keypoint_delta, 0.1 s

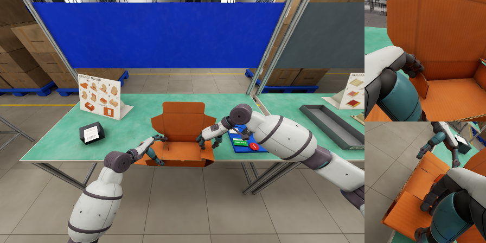R 147 574 382, 4 100 3, -100 4 2, 35, tips 21 30 153, 30 85 154, 6 86 154. L -110 622 379, 67 74 9, 0 12 -99, 119, tips 22 14 150, 32 -136 150, 6 -134 151. Base. Head 0 45. Camera 690, 0 71 71, 100 0 0

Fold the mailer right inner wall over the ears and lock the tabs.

R506513506495500498504499498t501500500i500501500m500500500 L500503502500497505501503490t500496501i498505501m500501501 B500500500
